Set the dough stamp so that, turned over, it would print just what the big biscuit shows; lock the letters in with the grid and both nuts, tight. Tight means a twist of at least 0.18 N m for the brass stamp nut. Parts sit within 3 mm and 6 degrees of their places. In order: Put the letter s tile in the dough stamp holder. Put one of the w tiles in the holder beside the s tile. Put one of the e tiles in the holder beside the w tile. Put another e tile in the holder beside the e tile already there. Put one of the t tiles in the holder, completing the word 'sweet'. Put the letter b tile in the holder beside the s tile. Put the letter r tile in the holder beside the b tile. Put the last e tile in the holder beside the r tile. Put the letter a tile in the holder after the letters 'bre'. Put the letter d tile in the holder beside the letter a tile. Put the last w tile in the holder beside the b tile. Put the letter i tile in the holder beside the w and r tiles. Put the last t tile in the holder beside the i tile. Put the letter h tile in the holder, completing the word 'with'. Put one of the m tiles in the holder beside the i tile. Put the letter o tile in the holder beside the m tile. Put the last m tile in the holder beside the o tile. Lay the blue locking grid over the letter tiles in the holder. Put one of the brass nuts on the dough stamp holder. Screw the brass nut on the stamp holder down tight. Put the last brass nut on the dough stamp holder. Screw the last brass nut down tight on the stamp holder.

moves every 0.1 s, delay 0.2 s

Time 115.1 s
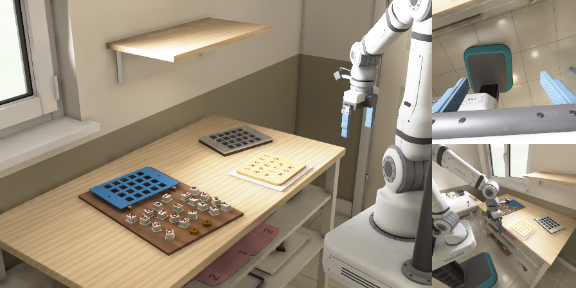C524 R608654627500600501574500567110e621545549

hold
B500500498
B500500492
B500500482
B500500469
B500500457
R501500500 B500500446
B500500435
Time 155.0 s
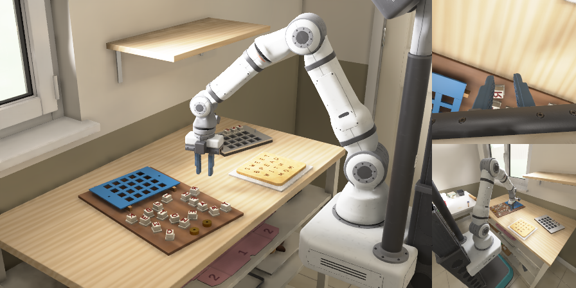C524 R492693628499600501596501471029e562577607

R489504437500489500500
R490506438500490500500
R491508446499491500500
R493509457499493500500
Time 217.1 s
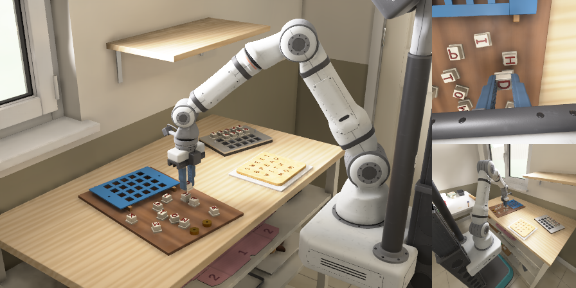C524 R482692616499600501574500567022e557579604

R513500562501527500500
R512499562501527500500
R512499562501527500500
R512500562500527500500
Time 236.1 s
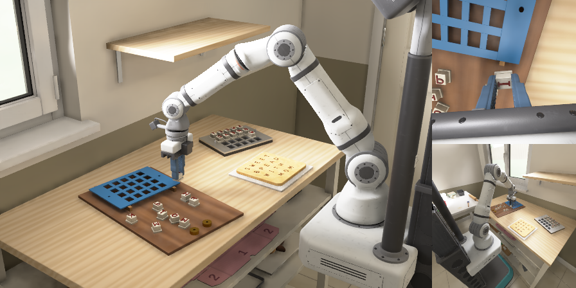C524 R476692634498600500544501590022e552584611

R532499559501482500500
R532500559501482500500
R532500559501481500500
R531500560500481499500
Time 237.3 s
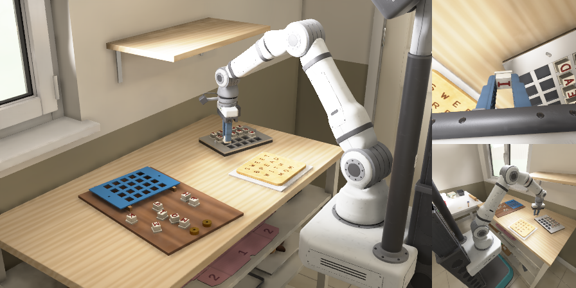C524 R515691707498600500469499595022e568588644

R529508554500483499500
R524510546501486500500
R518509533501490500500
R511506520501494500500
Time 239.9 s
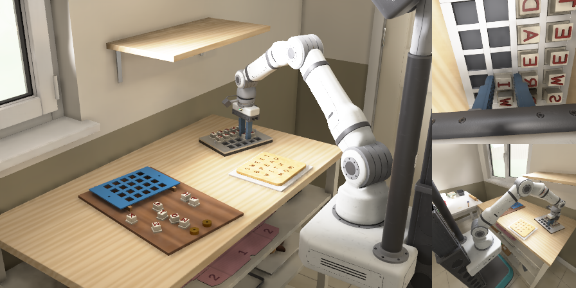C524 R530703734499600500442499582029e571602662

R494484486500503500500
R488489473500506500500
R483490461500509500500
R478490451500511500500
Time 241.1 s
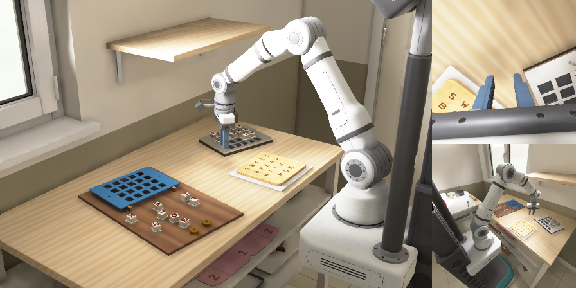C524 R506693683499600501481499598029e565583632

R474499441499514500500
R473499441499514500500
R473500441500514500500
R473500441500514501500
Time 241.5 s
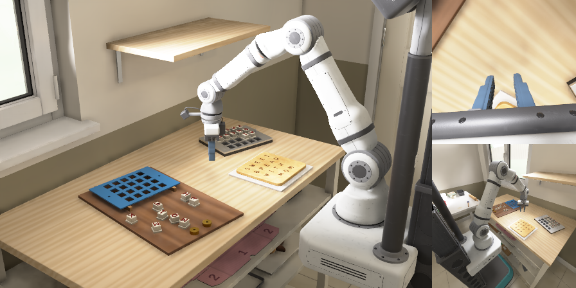C524 R495693659499600500501500600029e561581621

R474500440500514501500
R474499440499515500500
R473500441499515500500
R473501441499514500500
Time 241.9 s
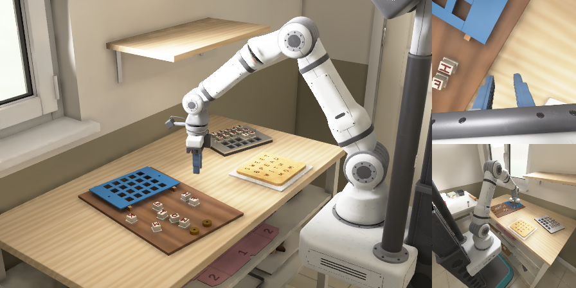C524 R484693634499600501521499598029e557581610

R473501441500514500500
R473503440500514500500
R473505441499514501500
R476508446499513501500
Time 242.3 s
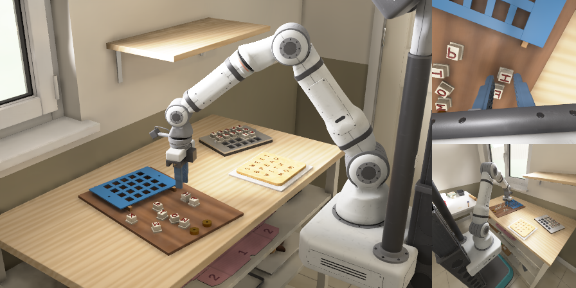C524 R473694610500600501540499591029e550584601

R480509455499511501500
R485509467500508500500
R491506480500505500500
R495503490499503500500
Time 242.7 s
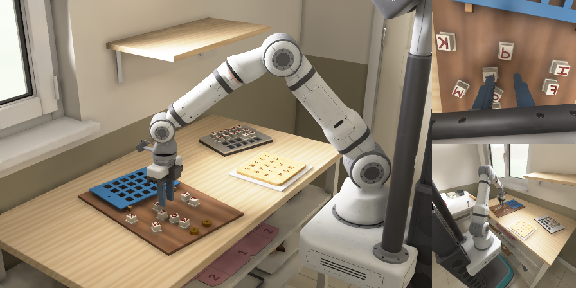C524 R465697591499600500554500584029e543589592

hold
hold
hold
hold
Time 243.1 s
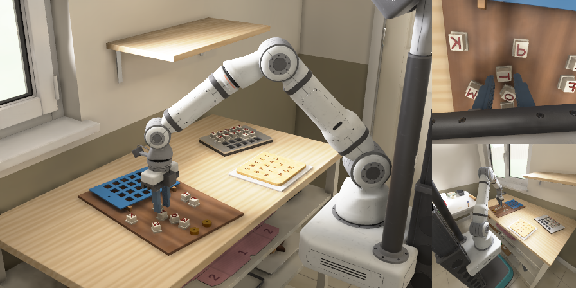C524 R463698589499600500556501583029e542590591

hold
R500507500
R500514500500500501500
R500516500
R500511500
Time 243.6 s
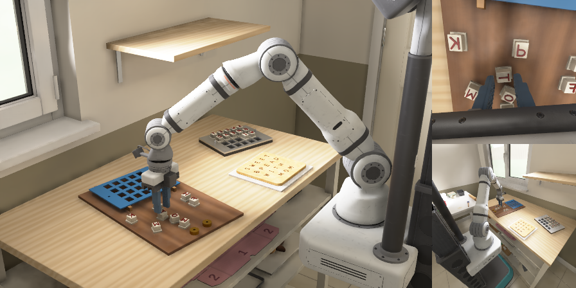C524 R463701589499600500556501583029e541591591

R500506500
hold
hold
hold
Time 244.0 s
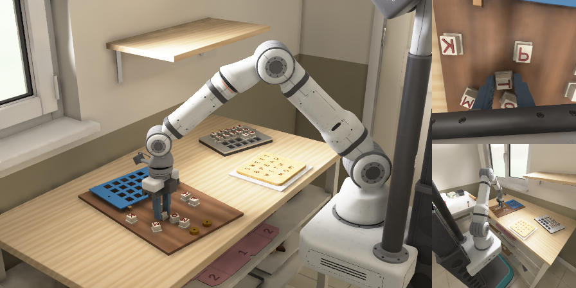C524 R463704589498600500556501583029e540592591

R501499500500500500471
hold
hold
hold
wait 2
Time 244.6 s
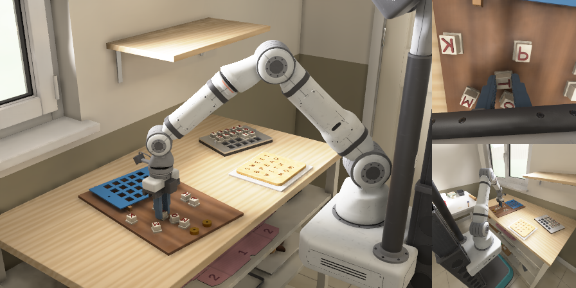C524 R463704589498600500556501583022e540591591

R500497500
R500491500
R500485500
R500481499
R502482505500499500500
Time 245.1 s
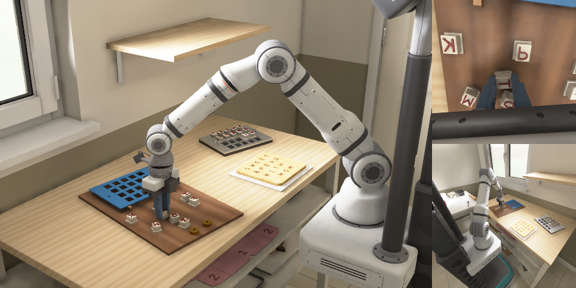C524 R463701589498600500556501583022e541590591

R506486515500496500500
R512490529500493500500
R517490541500490500500
R521490551500488500500
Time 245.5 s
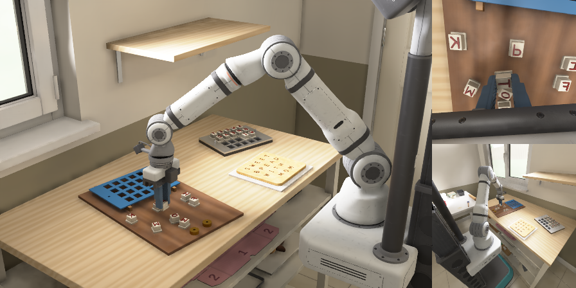C524 R465695592498600499553501585022e546587594

R525493558501486499500
R526496562501485499500
R526498563501484500500
R526498563500484500500
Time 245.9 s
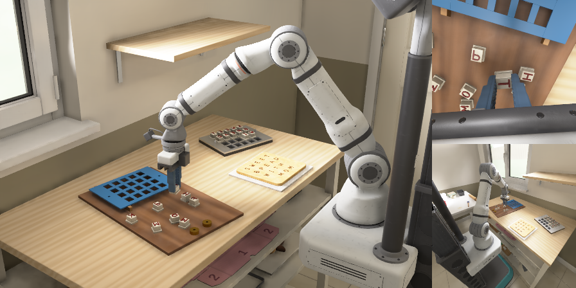C524 R474692614499600500537501593022e553582604

R527499563500484500500
R527500563501485500500
R527500563501485500500
R526499563501484499500
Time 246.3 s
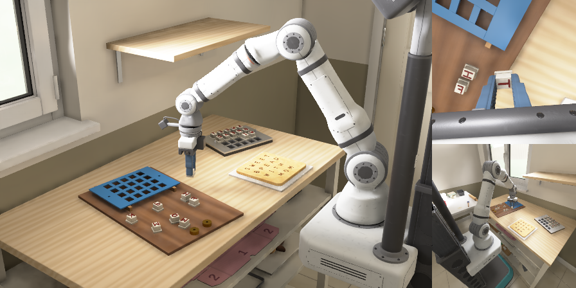C524 R485691639498600499516501599022e558580614

R526500563501484499500
R526500563501484500500
R526500562501485500500
R526500563500485500500
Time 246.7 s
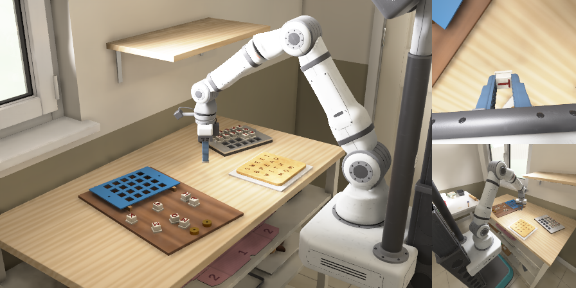C524 R496691665499600500494500600022e562582625

R526500563501484500500
R526501563501484500500
R526501562501484500500
R526503563501485499500
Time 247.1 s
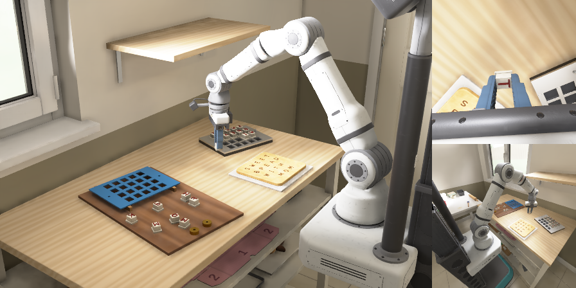C524 R507691691498600500472500596022e565585637

R526505563501485499500
R524508558501486500500
R520510548500488500500
R515509534500491500500
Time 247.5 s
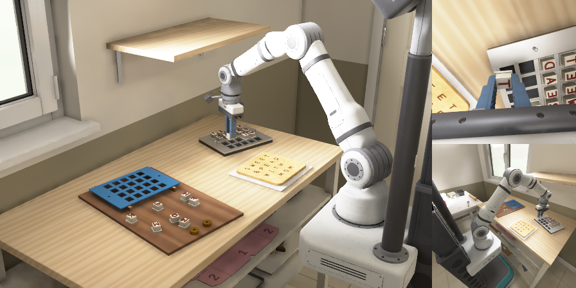C524 R518693716499600500452499588022e568593651

R509506521501494500500
R504503510
R501501504
hold
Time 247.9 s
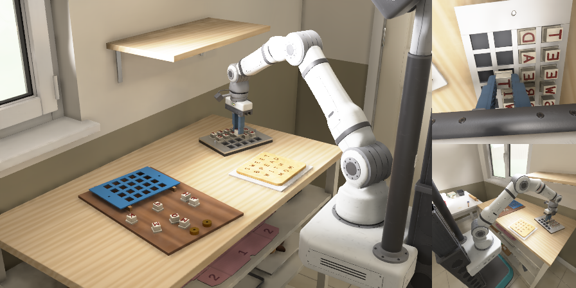C524 R524696729499600501443499582022e569599657

hold
hold
hold
R500506499
R500513500
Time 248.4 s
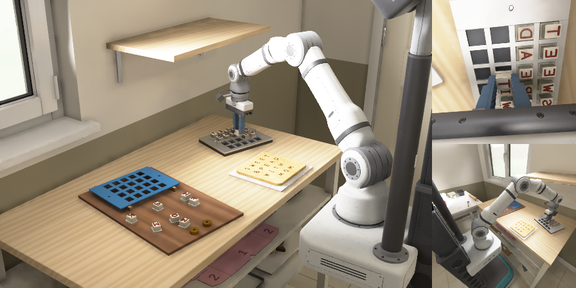C524 R524696730499600501443499582022e569599658

R500515500
R500512500
R500509499
R500507500
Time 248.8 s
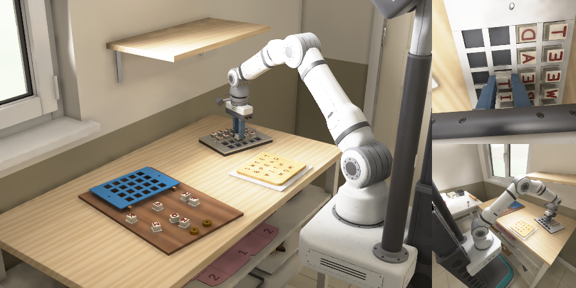C524 R524701730499600501443499582022e568601659

hold
hold
R499501500500500500510
R499501500500500500507
hold
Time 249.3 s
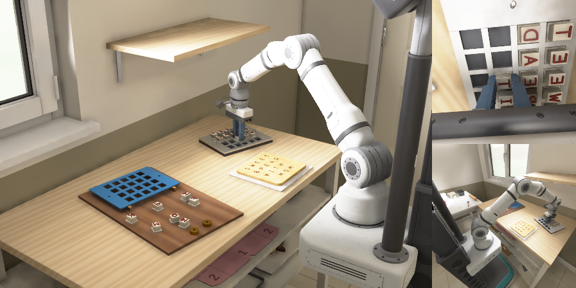C524 R524703730499600501442499582022e567601659

hold
R501498500
R500490500
R500482498
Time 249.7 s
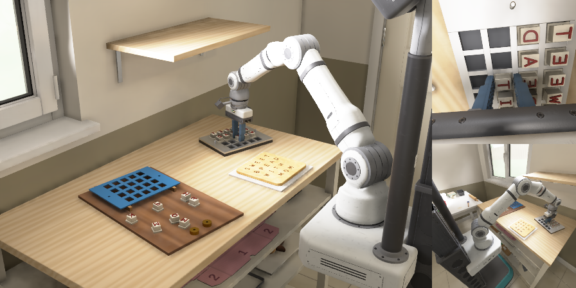C524 R523703730499600501442499582029e567601659

R496480490500503500500
R493485479500507500500
R487489465500512500500
R483490454500515500500
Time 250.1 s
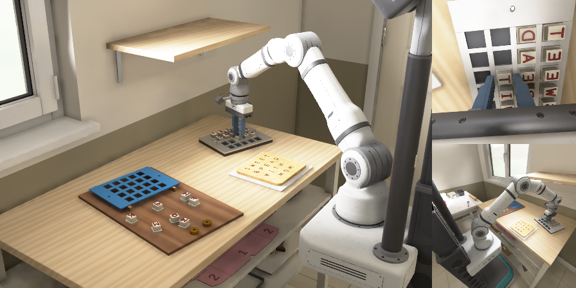C524 R522697727499600501445499583029e568597655

R479492445500518500500
R477494440500520500500
R477497438500521500500
R477498438499521500500
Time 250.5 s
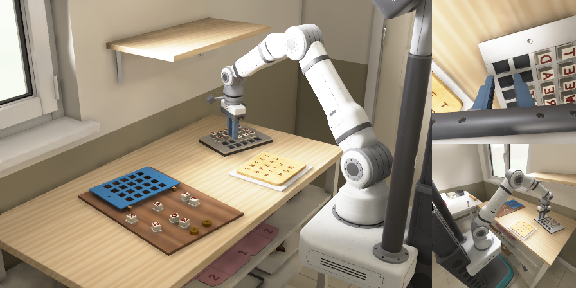C524 R515694708499600501465498594029e566588643

R477499438499522501500
R476499438499522501500
R476500437500521500500
R476500438499521500500
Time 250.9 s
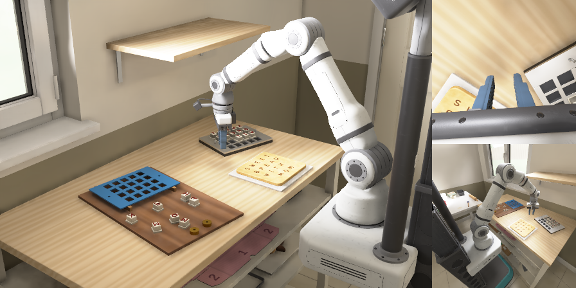C524 R505693683499600501494499600029e564583630

R476500438499521500500
R477499438499521500500
R477500438500521500500
R477501438500522501500
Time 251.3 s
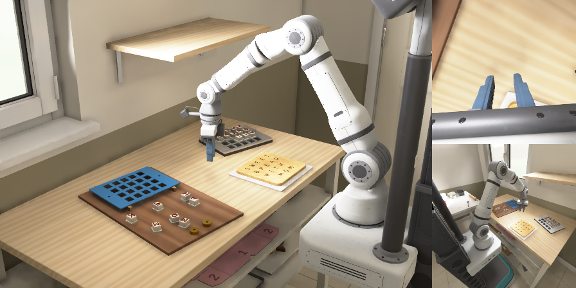C524 R495693657499600501524499597029e561580618

R476503438499522501500
R476505440499521500500
R480508448499518500500
R484510458499514500500
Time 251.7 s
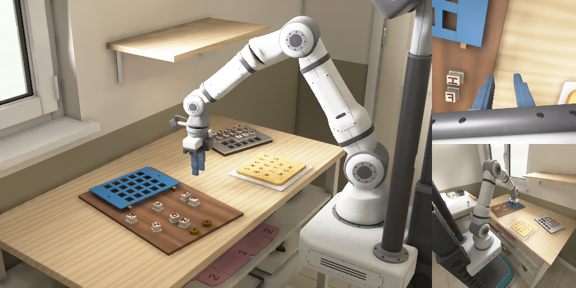C524 R485694632499600501552500586029e556580608

R490509473499509501500
R494507485499505500500
R498503494499503500500
R499500498
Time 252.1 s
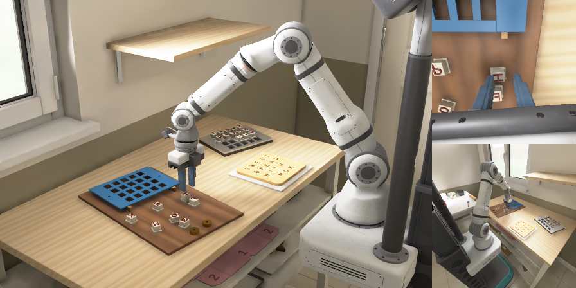C524 R479698616499600500566500575029e552582603

hold
hold
R500508500
R500514500500500501500
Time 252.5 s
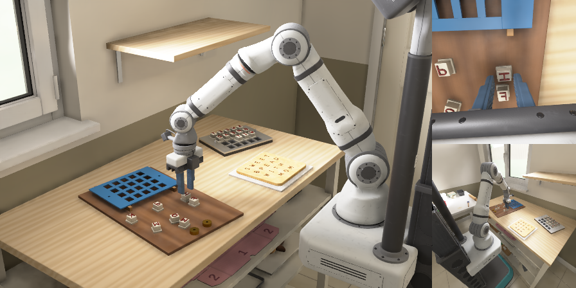C524 R479698615499600500567501574029e552583603

R500516500
R500510501
R500505501
R500502500
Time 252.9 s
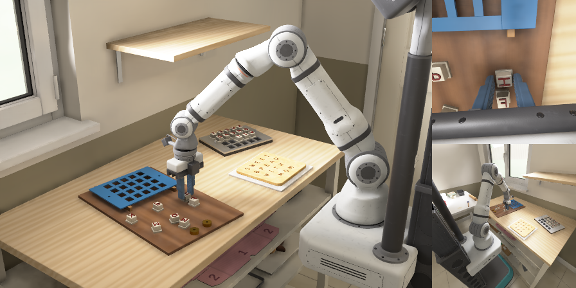C524 R479703616498600500567501574029e549584604

hold
hold
R500500500500500500471
hold
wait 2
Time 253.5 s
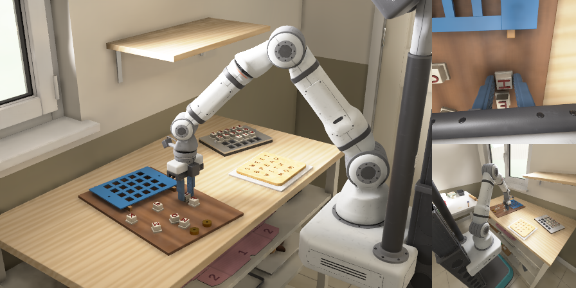C524 R479704616498600500567501574028e549585604

hold
hold
R500498500
R500493500
R500488500
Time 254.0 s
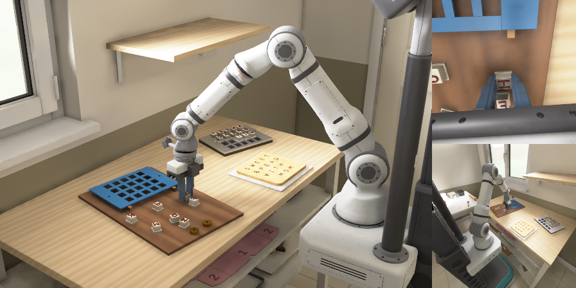C524 R479704616498600500567501574022e549585604

R500483500
R501481502500499500500
R504483509500496500500
R507487520500493500500
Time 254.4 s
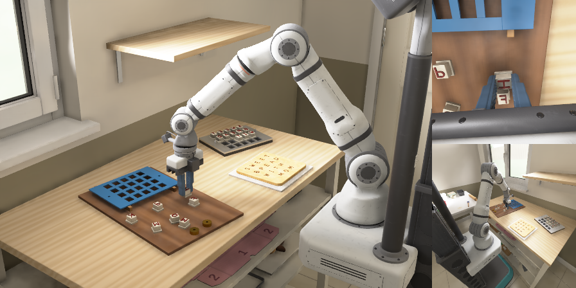C524 R479698616498600500567501574022e552582603

R511489533500489500500
R515490544501485499500
R518492553501481500500
R519495557500479500500
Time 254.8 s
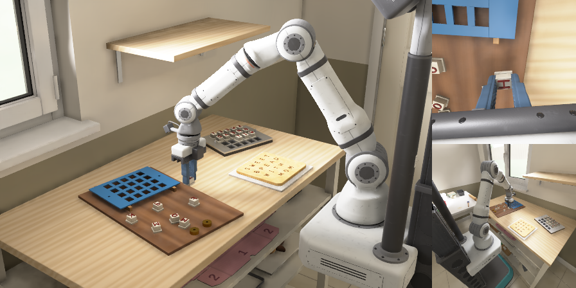C524 R483693628498600500555501583022e557580608

R520498559500479500500
R520499560501479499500
R521499560501479500500
R521499560501479500500
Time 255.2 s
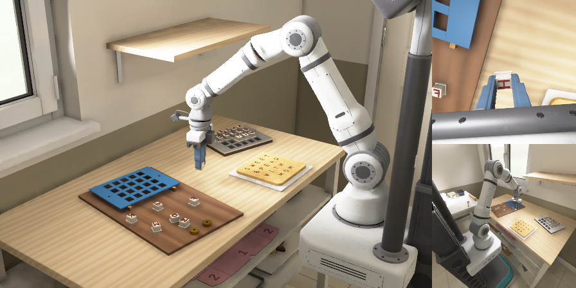C524 R491691652498600500529501596022e561580618

R520500559501479500500
R520500559501479499500
R520500559501478500500
R520499560501478500500
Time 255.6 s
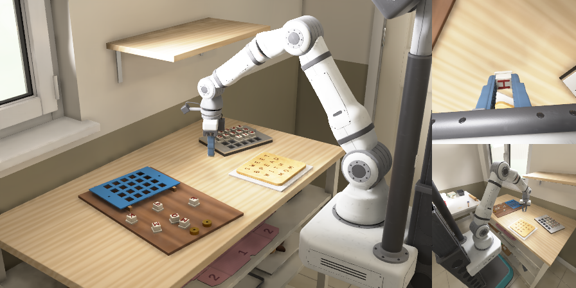C524 R500691676499600500499500600022e563583628

R520500560501479500500
R520501560501479500500
R521503559500479500500
R520506558501479499500
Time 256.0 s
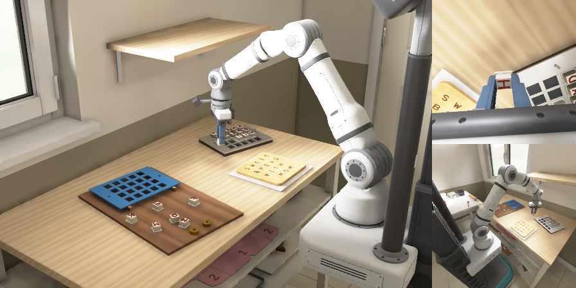C524 R508691700498600500470499595022e565588641

R517509550501482499500
R513510540501486500500
R509508526501491500500
R505506515500494500500
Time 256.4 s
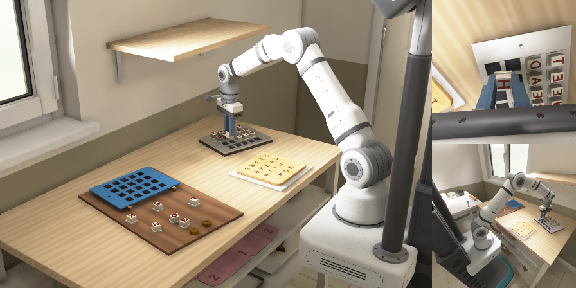C524 R516694721499600500447499584022e566596653

hold
hold
hold
R500500500
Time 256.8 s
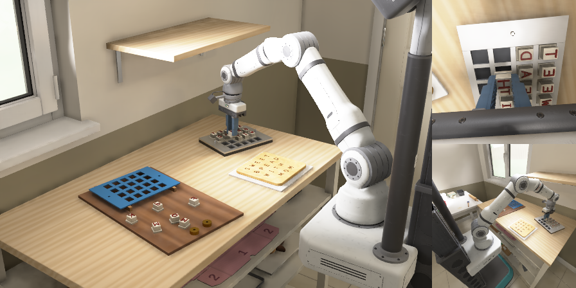C524 R517696725499600500442499581022e566599655

hold
R500504500
R500510500
R500514500
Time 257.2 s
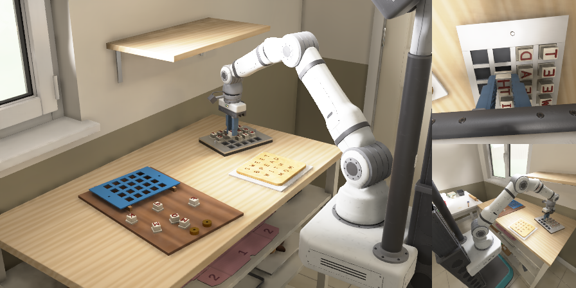C524 R517697725499600501442499582022e565599656

R500514500
R501511499
R501508500
R500505500
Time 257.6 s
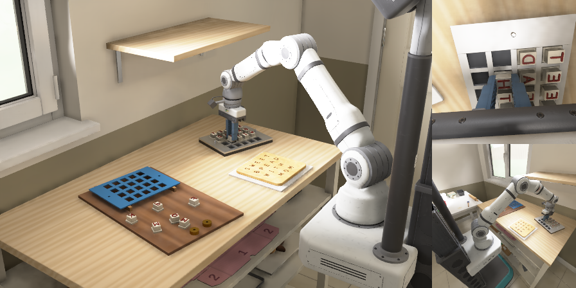C524 R517702725499600500442499582022e564601657

hold
hold
R500500500500500500510
R500500500500500500507
hold
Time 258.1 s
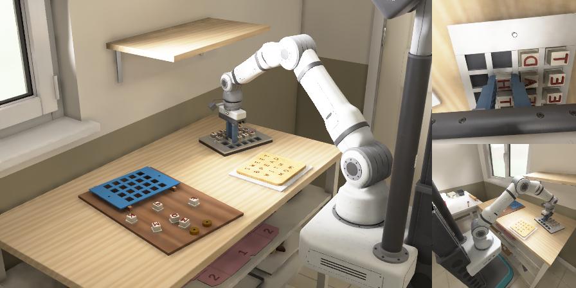C524 R517703725499600500442499582022e564601657

hold
R500498500
R500490500
R500482498
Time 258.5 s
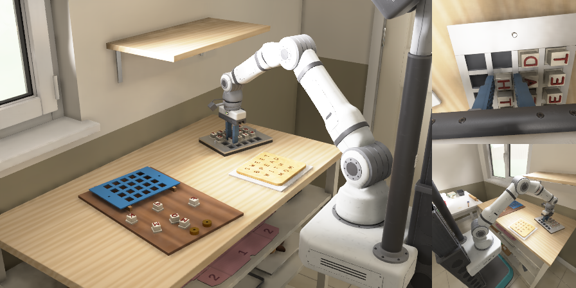C524 R517703725499600500442499582029e564601657

R498481489500503501500
R495487478500505500500
R491490463500508500500
R488490451500511500500
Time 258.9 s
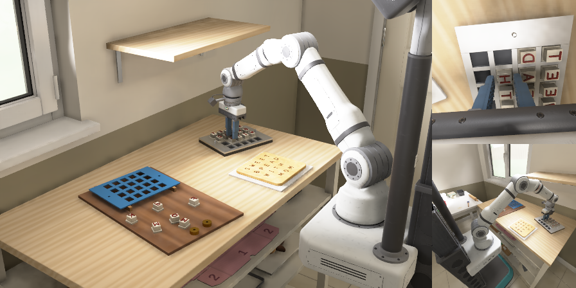C524 R516697722498600501444499583029e565597653

R486491442500513500500
R485494437500514500500
R484497434499515500500
R484498434499515500500
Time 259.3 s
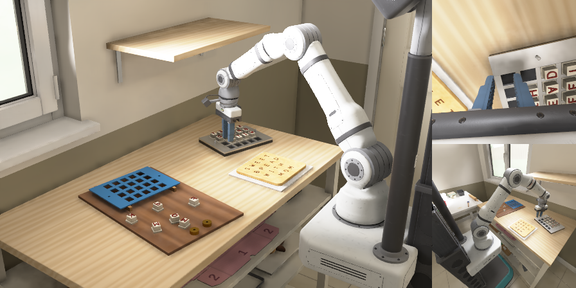C524 R511694702499600501458498591029e565587640

R484498434499515500500
R484499435500515500500
R484499434500515500500
R484500434499515500500
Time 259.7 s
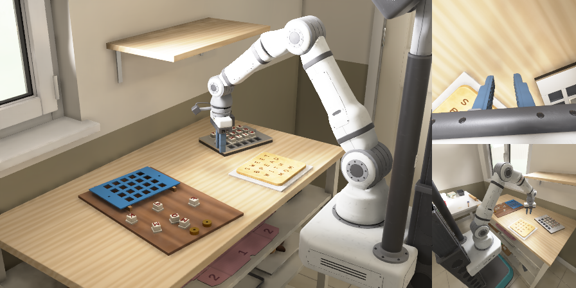C524 R504693675499600501478499598029e565581626

R484500435499515500500
R484500435499515500500
R484499434500515500500
R484499434500515500500
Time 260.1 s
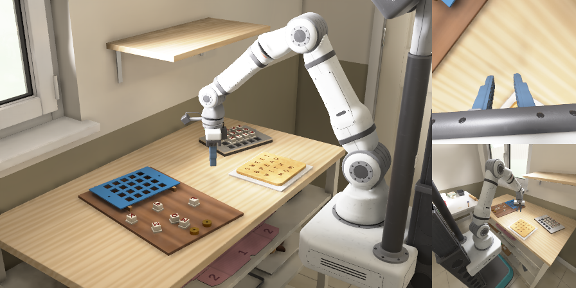C524 R498693649499600501499499600029e564578614

R484499435499515501500
R484500435499515501500
R484501435499515500500
R483502434499515500500
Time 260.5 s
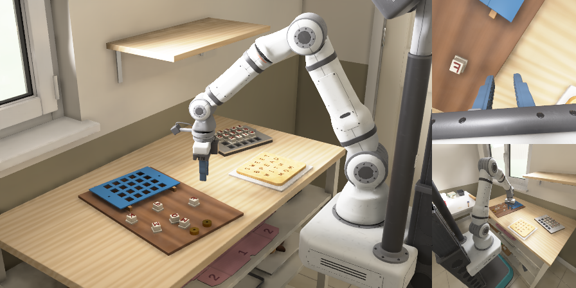C524 R491693622499600501520499598029e562577603

R483505434499516500500
R483506436499515500500
R486509445499513500500
R488509456499510501500
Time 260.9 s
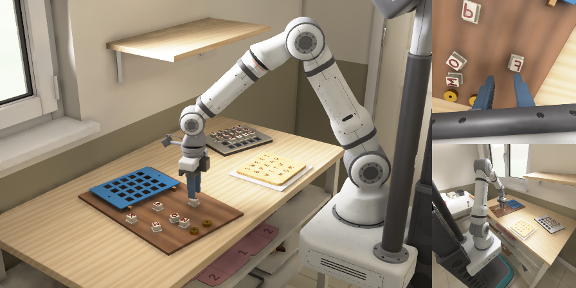C524 R484694595499600501541500591029e557579593

R493508471500507500500
R495505483500504500500
R498503494
hold
